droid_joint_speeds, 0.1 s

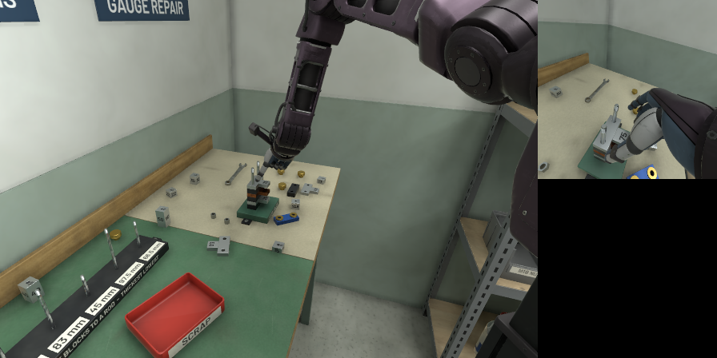R joints 149 71 135 106 24 -49 -154, 220 -610 980, 40 -25 -88, -52 -85 0, 52, tips 13 -4 105, 13 83 105, 5 36 62, -8 34 56, -18 32 50. Torso joints 817. Base. Camera 380 105 1344, -21 -86 -47, -97 22 2

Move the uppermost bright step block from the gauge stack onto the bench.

[-0.16, 0.38, 0.42, -0.29, 0.02, -0.12, -0.38, 0.36, 0.000, 0.000, 0.000, 0.000, 0.000, 0.000, 0.000, 0.000, 0.000, 0.000, 0.000, 0.000, 0.000, 0.000, 0.000, 0.000, 0.000, 0.000, 0.00]
